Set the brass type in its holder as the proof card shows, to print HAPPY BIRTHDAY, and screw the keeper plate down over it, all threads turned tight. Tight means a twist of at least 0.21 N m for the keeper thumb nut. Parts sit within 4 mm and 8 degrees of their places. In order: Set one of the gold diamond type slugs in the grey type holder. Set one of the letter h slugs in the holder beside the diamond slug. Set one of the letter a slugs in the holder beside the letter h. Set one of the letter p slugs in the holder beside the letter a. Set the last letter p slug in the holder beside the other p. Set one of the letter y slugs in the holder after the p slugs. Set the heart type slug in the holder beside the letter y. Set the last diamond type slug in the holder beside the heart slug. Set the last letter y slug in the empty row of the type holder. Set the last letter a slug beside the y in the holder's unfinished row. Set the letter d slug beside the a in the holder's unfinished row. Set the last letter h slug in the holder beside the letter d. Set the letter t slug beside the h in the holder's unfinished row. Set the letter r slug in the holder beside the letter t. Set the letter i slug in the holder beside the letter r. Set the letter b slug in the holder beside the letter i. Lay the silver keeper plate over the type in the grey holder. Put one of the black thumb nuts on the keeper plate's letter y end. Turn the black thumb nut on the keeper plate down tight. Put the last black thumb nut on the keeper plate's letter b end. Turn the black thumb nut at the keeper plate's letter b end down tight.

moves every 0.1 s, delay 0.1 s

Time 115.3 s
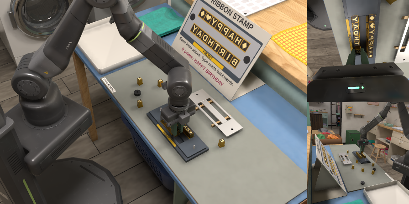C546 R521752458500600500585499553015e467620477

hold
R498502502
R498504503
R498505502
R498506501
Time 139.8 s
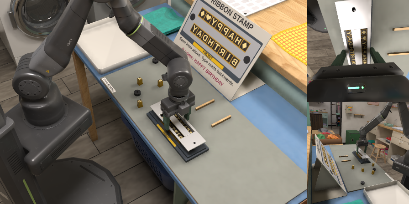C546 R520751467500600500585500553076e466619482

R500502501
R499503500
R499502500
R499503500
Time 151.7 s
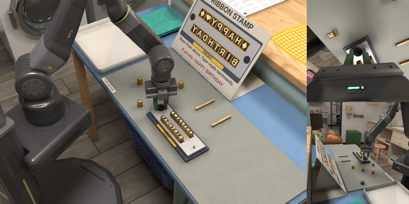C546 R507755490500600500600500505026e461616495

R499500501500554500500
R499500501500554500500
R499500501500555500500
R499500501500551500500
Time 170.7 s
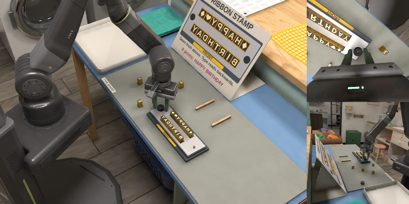C546 R507756490500600501403499524035e461617495

R499500500500445499500
R499499500500445500500
R499499500500445500500
R499499500500445500500
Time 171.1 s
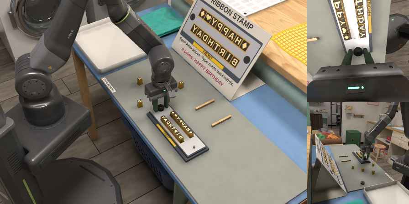C546 R507756490500600500416500445035e461617496

R498499500500445500500
R499499500500445499500
R499500500500458499500
R499500500500480500500
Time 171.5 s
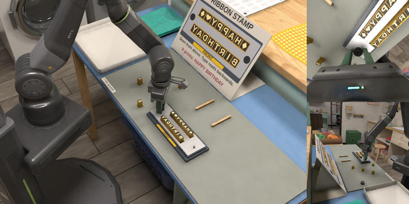C546 R507756490500600500481500402035e461616496

hold
R499499500500500500500
R499499500500500500465
hold
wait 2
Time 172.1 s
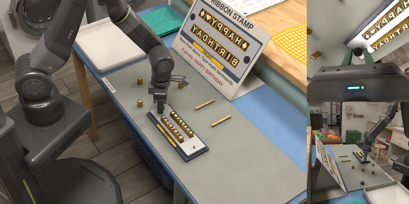C546 R507756490500600500491500400035e461617496

hold
hold
R499499501500512499500
R499499501500534499500
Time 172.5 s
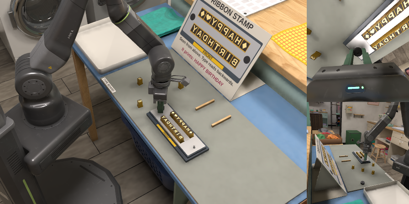C546 R507756490500600500489500401025e461617496

R499499501500550500500
R499499501500555500500
R499499501500555500500
R499499501500555500500
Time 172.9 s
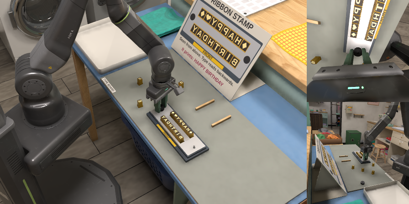C546 R507756490500600500426500432025e461617496

R499499501500556499500
R499499501500556499500
R499499501500555499500
R499499501500555499500
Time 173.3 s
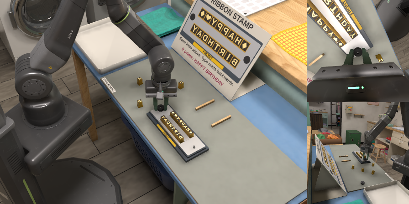C546 R506756490500600500400500508025e461617496

R499499501500556499500
R499499501500556499500
R499499501500556499500
R499499501500555500500
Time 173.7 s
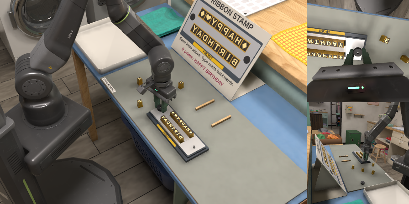C546 R506756490500600500438500578025e461617496

R499499501500555500500
R499499501500556500500
R499499501500556500500
R499499501500555500500
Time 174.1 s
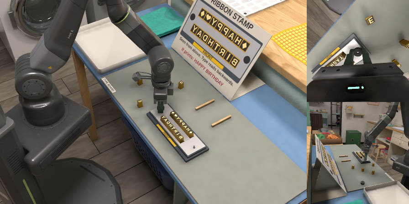C546 R506756490500600500515500599025e461617496

R499499501500555500500
R499499501500556500500
R499499501500556500500
R499499501500555500500
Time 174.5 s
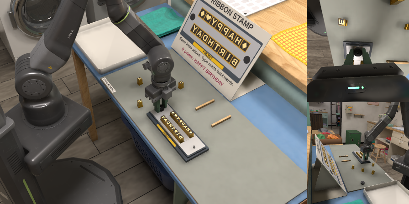C546 R506756490500600500583500556025e461617496

R499499501500555500500
R499499501500556500500
R499499501500556500500
R499499501500555500500
